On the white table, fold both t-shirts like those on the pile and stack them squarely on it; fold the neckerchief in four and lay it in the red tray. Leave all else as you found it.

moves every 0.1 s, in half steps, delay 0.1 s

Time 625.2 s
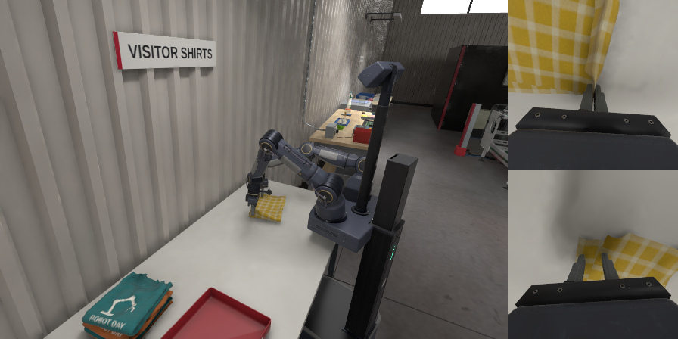C523 R518723653502600500599498512031e589634642 L508717590500600499483499401003e526594550

hold
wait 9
R506504499499500502500
hold
hold
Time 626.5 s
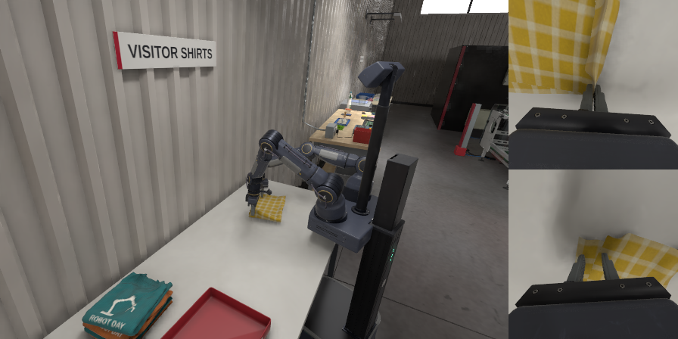C523 R518723653501600500599499512031e589634642 L508717590500600499483499401003e526594550

R504502498
hold
hold
R504504501
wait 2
R503504499500500500495
R501504498
R499504497500500500490
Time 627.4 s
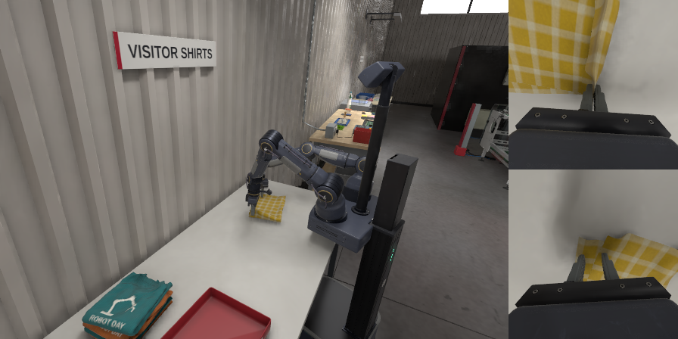C523 R518723653501600500599499512029e589634642 L508717590500600499483499401003e526594550

R498504499
R499504497
hold
hold
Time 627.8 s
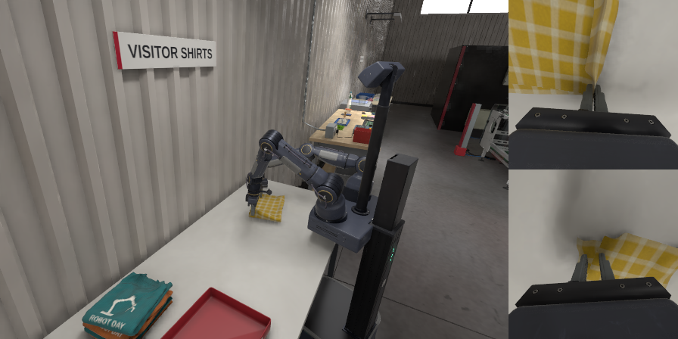C523 R517723653501600500599499512021e588635641 L508717590500600499483499401003e526594550

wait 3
R503498499
R503496499
R501492498
R503486499500498500511
R504484501
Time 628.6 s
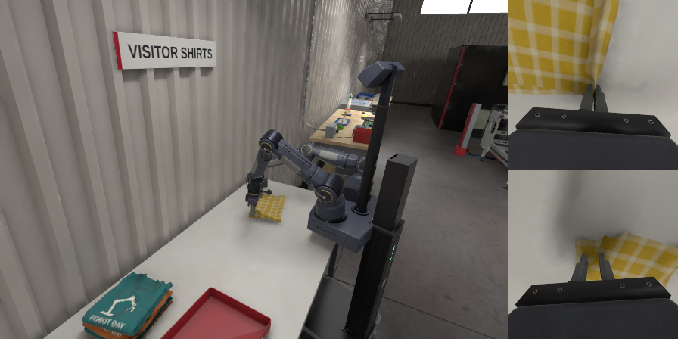C523 R517722653501600500599499512021e588634641 L508717590500600499483499401003e526594550

R505488503500498500522
R509490508500496500500
R510490514499496502523
R513492521499496502500
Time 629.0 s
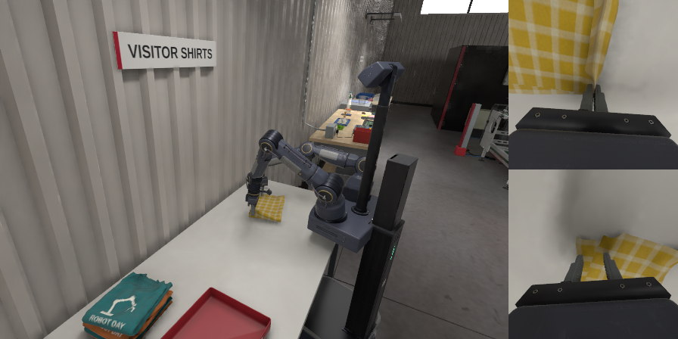C523 R517720655501600500599499515050e589632643 L508717590500600499483499401003e526594550

R515494524500496500510
R516494527502496501500
R515494524502496501504
R514496522500496500500
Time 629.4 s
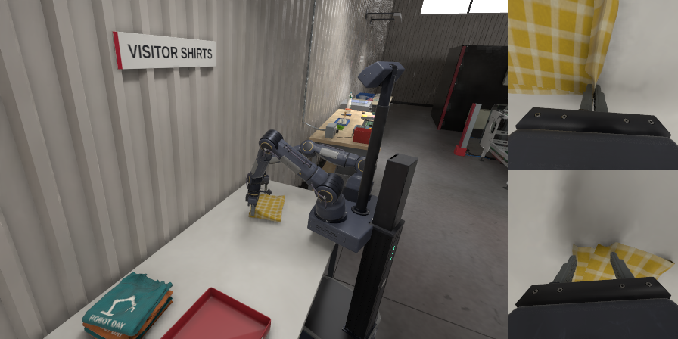C523 R520719660500600500598500517068e591630646 L508717590500600499483499401003e526594550

R511498517
R506498509
hold
hold
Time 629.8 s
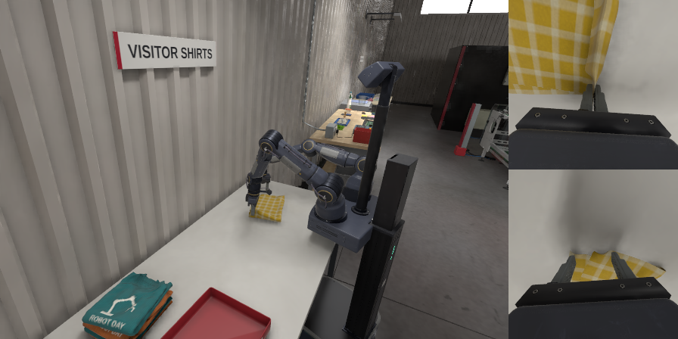C523 R521719663501600500598499519068e592630647 L508717590500600499483499401003e526594550

R503502499
R502504501
R502508501
R501508503
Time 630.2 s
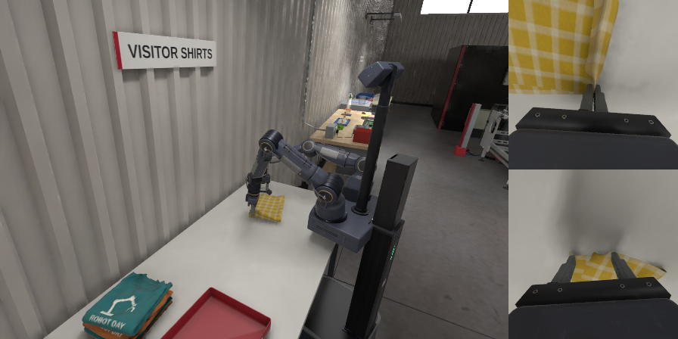C523 R521720663501600500598499519068e592632647 L508717590500600499483499401003e526594550

R501510503
R502510501501500503500
R502508501
R502504501
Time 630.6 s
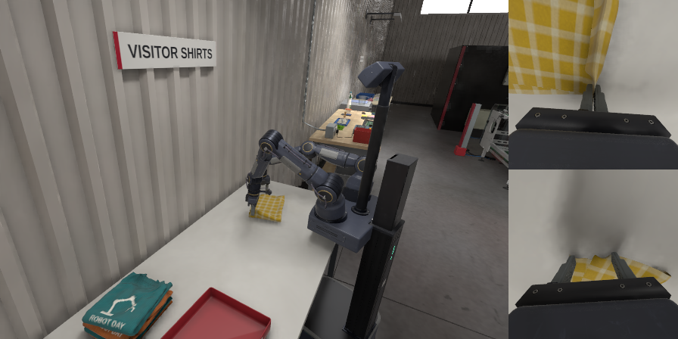C523 R521722664500600500598500519068e592633647 L508717590500600499483499401003e526594550

R502502501
hold
hold
R503500499
R503502499
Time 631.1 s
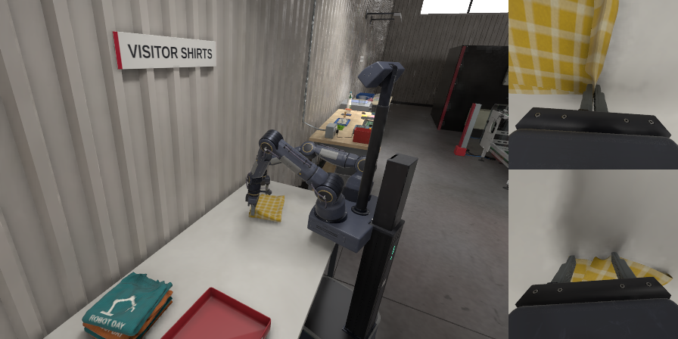C523 R521723664500600500598500519068e592634647 L508717590500600499483499401003e526594550

R503504499
R503504499
R503506499
hold
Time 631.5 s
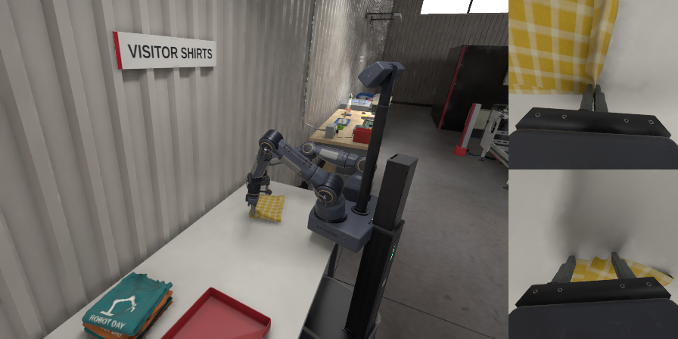C523 R520723664500600500598500519068e591635647 L508717590500600499483499401003e526594550

hold
hold
R504504498
hold
hold
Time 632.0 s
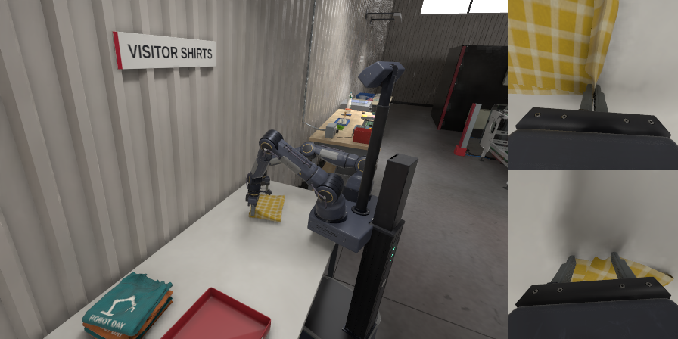C523 R520723664500600500598500519068e591635647 L508717590500600499483499401003e526594550

hold
hold
hold
R503504499500500500500
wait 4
R504504498501500498500
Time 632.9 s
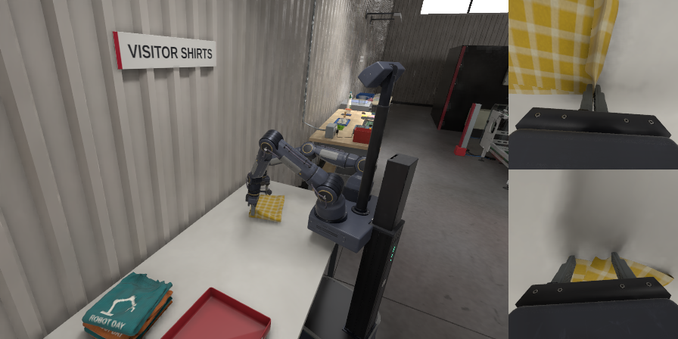C523 R520723664500600500598500519068e591635646 L508717590500600499483499401003e526594550

R504504498501500498495
R501504498
R499504497498500499490
R498504496
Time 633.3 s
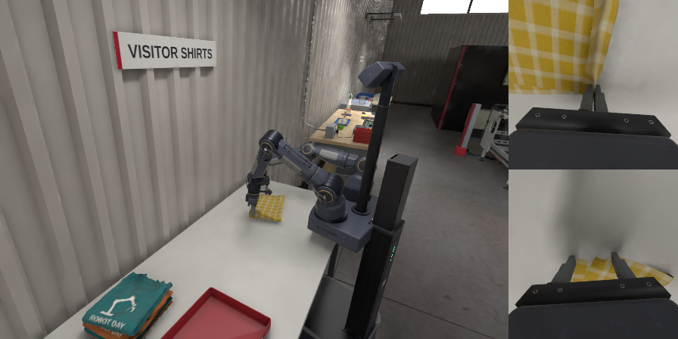C523 R520723664500600500598500519066e591636646 L508717590500600499483499401003e526594550

R498504496500500500490
R498504496500500500495
R498504496500500500492
R498504496
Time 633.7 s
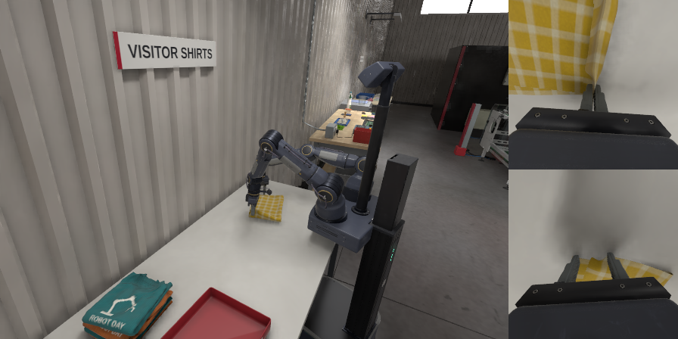C523 R518723664500600500598500518048e590638644 L508717590500600499483499401003e526594550

hold
hold
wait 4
R502506497500498500495
R499504497
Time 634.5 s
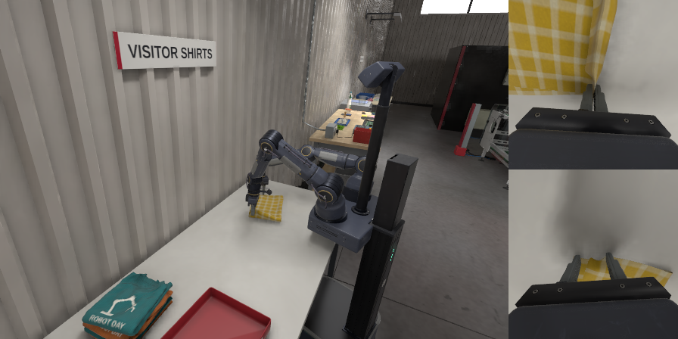C523 R518723664500600500598500519048e590639644 L508717590500600499483499401003e526594550

R498504496500500500490
R498504496
R498504496500500500496
R498504496
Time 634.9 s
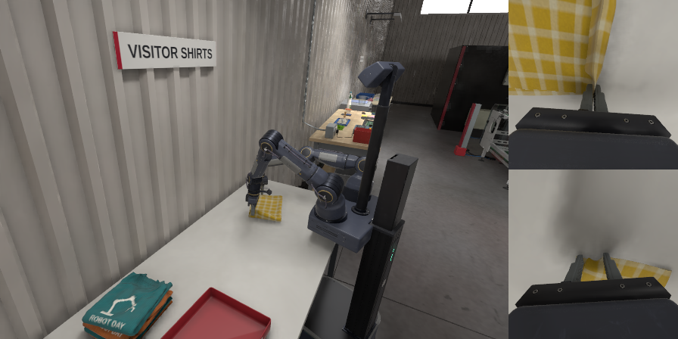C523 R517723663500600500598500519034e589641642 L508717590500600499483499401003e526594550

R498504496500500500495
hold
R501506496
R502504497
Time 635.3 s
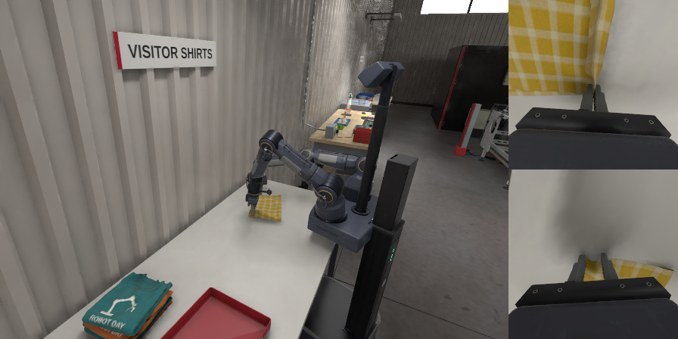C523 R516723663500600500598500518029e588643640 L508717590500600499483499401003e526594550

hold
hold
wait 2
R504496498
R504492498
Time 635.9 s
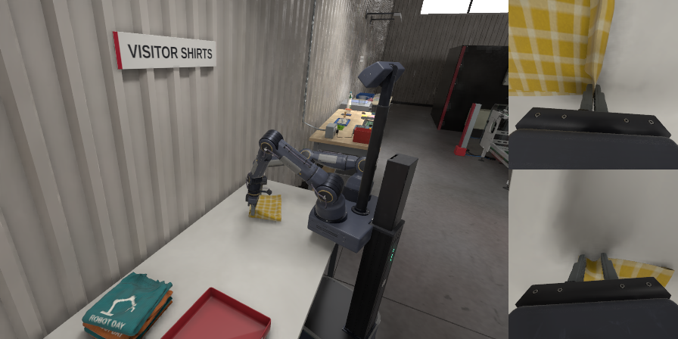C523 R516723663500600500598500519029e588643640 L508717590500600499483499401003e526594550

R504482498500498500500
R505474496
R506468494500494500500
R507466493500492500506
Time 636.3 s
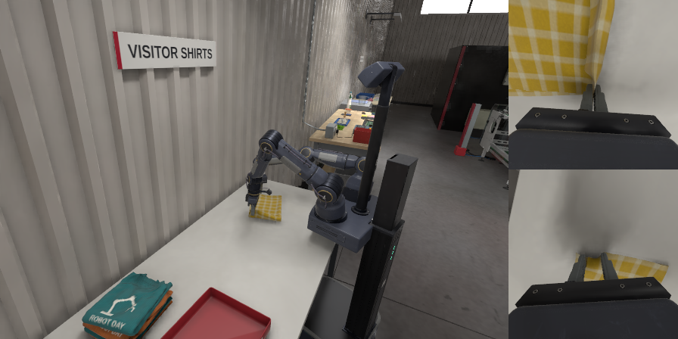C523 R516719662501600500598499521029e588638641 L508717590500600499483499401003e526594550

R511466488500490500500
R512468482500490500500
R513470477500490500500
R515470474499492502500
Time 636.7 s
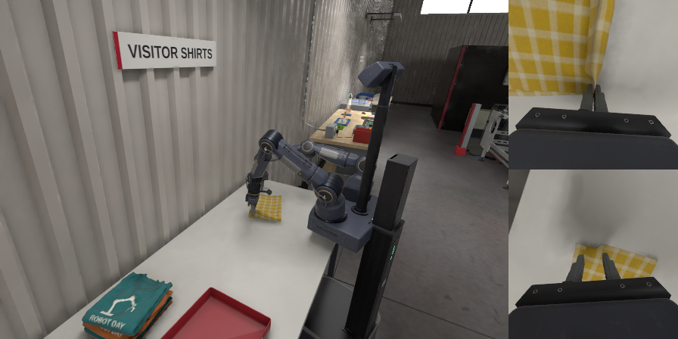C523 R517712659501600501596499528035e590628644 L508717590500600499483499401003e526594550

R517472471499492502500
R517476471500492500505
R514480476500494500500
R511486481498496499500
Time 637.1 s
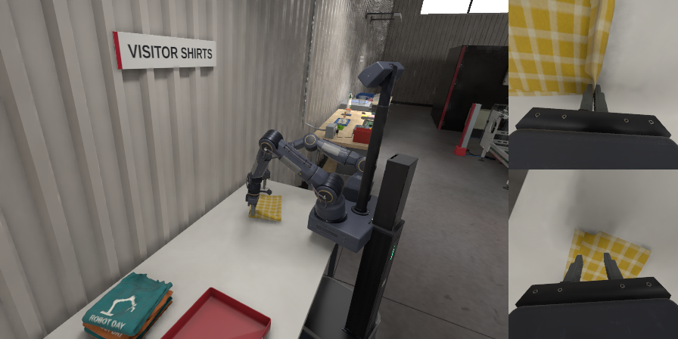C523 R520707653500600501594500533040e593619645 L508717590500600499483499401003e526594550

R507492490
R505496496500498500500
hold
hold
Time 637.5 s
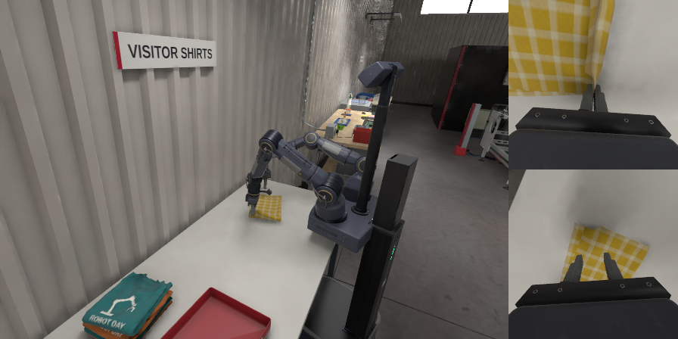C523 R521706652500600500594500534040e593618645 L508717590500600499483499401003e526594550

R505498496500498500500
R507494493500496500500
R511492488500492500500
R513490484499490502500
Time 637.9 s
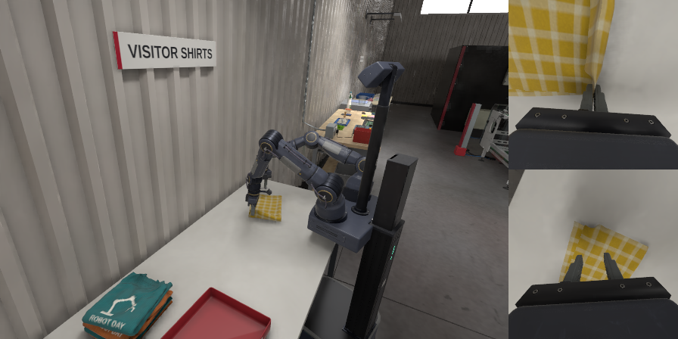C523 R522706651500600500593499537040e594616645 L508717590500600499483499401003e526594550

R516488479499488502500
R518488476500486500500
R520488470500482500500
R522488467500480500505
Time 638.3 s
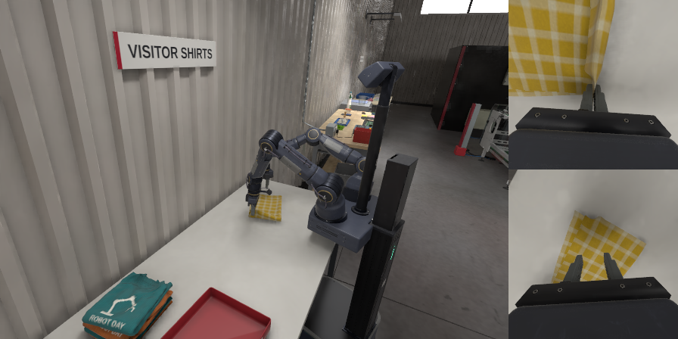C523 R525704646500600500588500547040e596611645 L508717590500600499483499401003e526594550

R524488463500478500500
R524490461500478500500
R523490458500478500500e509484501
R522492457500478500500
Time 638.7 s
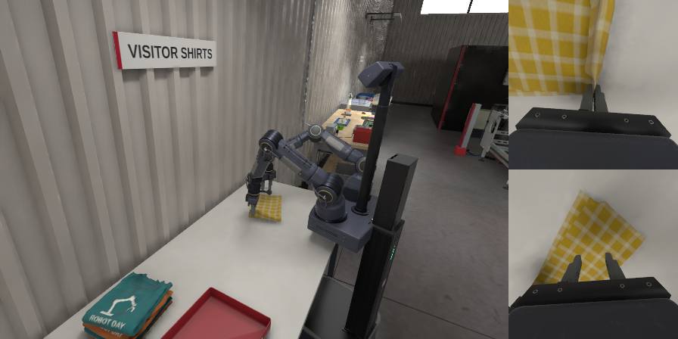C523 R529702637500600500580500561045e598605645 L508717590500600499483499401003e526594550

R523494455500476500500
R523496455498476499500
R522496452498478499500
R522496452500478500500
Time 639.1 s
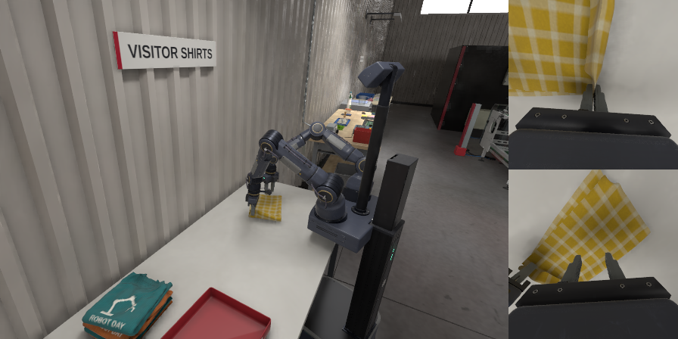C523 R534701628500600500568500573045e599602643 L508717590500600499483499401003e526594550

R520498451500478500500
R520498451500478500505
R520498451500478500500
R520500451500478500500
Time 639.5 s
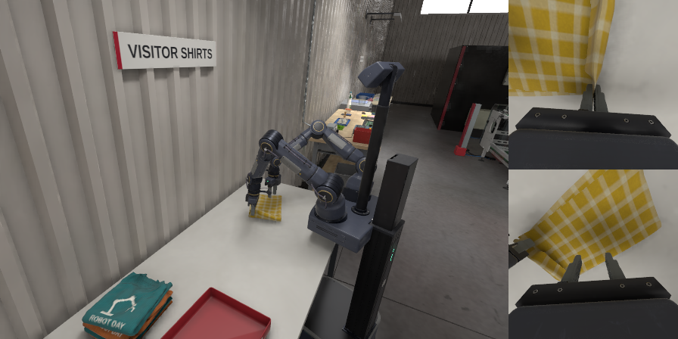C523 R538701617500600500555500584045e599599640 L508717590500600499483499401003e526594550

R519504446499478502500
R519508443499478502500
R519512443500478500500e487508484
R515516441500478500500
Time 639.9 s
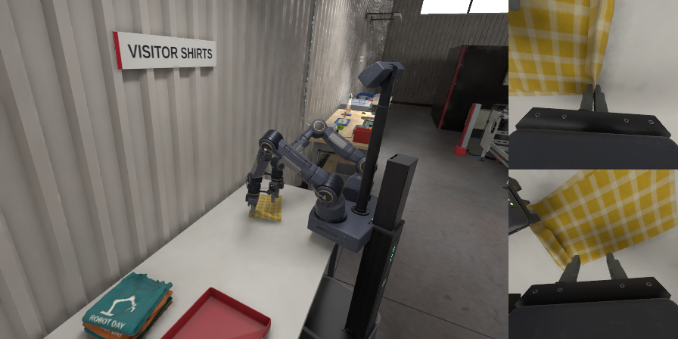C523 R541703605500600500540500591050e597598636 L508717590500600499483499401003e526594550

R514520442500480500500
R514520442500482500500
R513520448500484500500
R511518455500484500500
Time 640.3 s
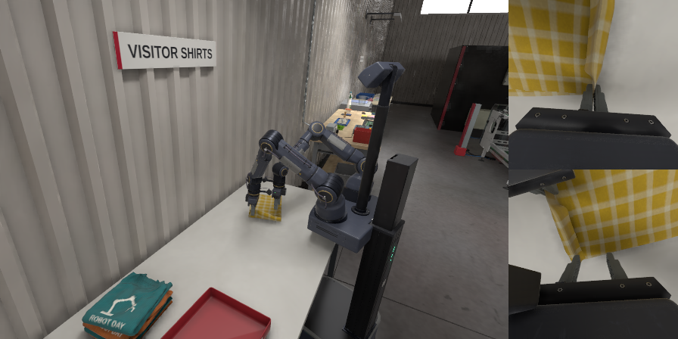C523 R543707593500600500527500596050e593600630 L508717590500600499483499401003e526594550

R509514461500486500500
R507510468500490500500
R508510474500492500500
R505508482499494502500
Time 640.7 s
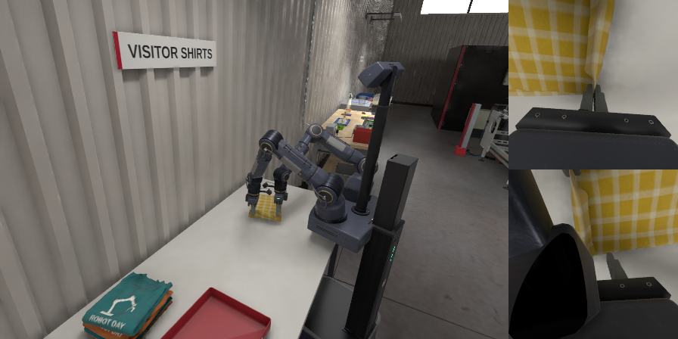C523 R545710586500600500519500598050e591602626 L508717590500600499483499401003e526594550

R504504491
hold
R503498499
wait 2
R503502499
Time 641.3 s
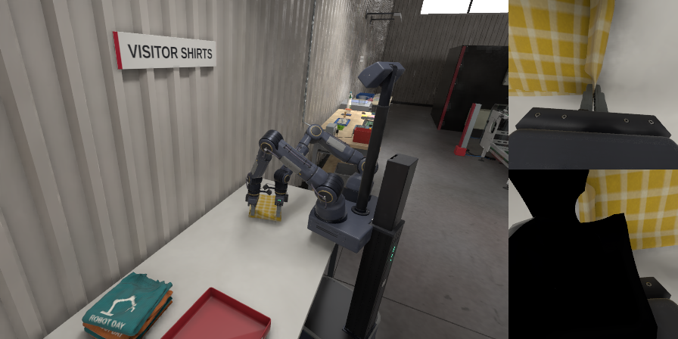C523 R545711585499600500518500598050e590602625 L508717590500600499483499401003e526594550

R503508499
R504514501
R504518501
R504522501
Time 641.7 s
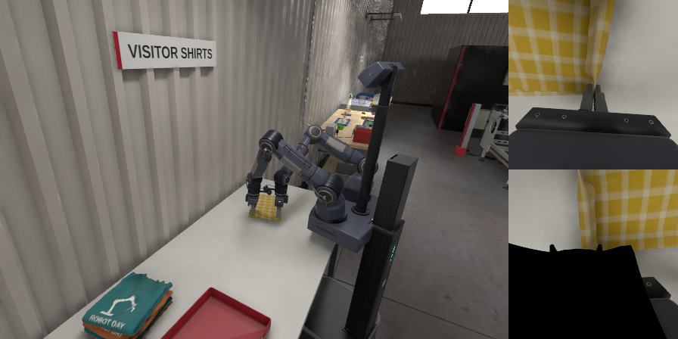C523 R545714585500600500518500598050e590604625 L508717590500600499483499401003e526594550

R503520499500500500500
R503520499
R503520499
R503516499
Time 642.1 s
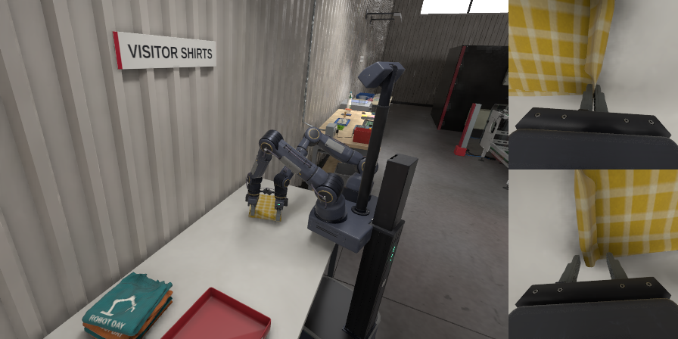C523 R545718585500600500518500598050e588607624 L508717590500600499483499401003e526594550

R502510501500500500500
hold
hold
R503500499
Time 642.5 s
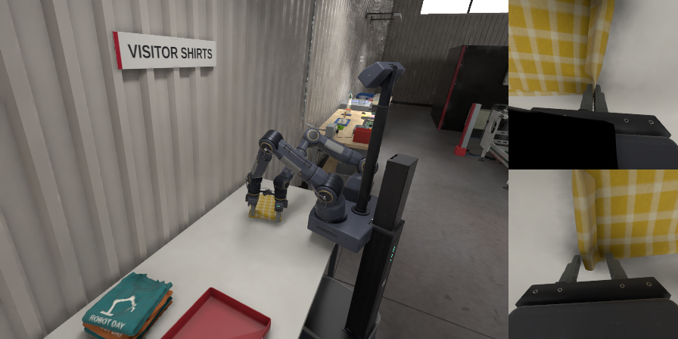C523 R545720585500600500518500598050e587608624 L508717590500600499483499401003e526594550

R503500499500500500488
hold
hold
R503498499
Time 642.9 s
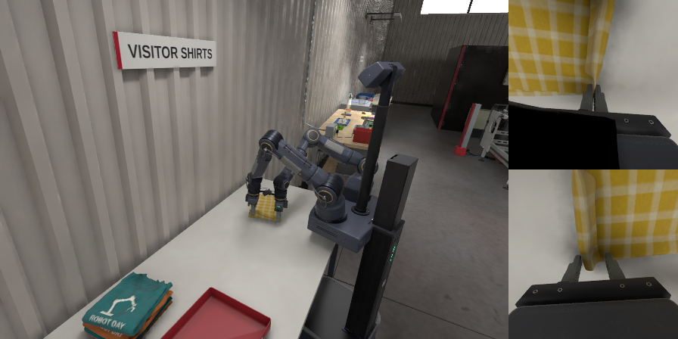C523 R545720585500600500518500598038e587608624 L508717590500600499483499401003e526594550

hold
hold
R501498498500500500489
hold
R502498497500500500491
